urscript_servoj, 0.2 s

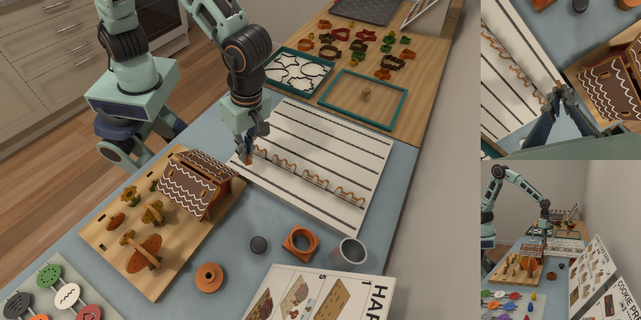R joints 40 23 12 104 -6 53 16, 442 -234 115, 1 0 -100, -66 -75 -1, 7. Torso joints 335. Base. Camera 512 -628 609, -12 60 -79, 98 21 0
servoj([0.6910, 0.4084, 0.2109, 1.8131, -0.0963, 0.9247, 0.2780])
rq_move(242)
set_torso([0.335])
set_base([0.000, 0.000, 0.0000])

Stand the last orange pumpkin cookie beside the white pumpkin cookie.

servoj([0.6913, 0.3385, 0.1742, 1.8800, -0.0662, 0.9313, 0.3960])
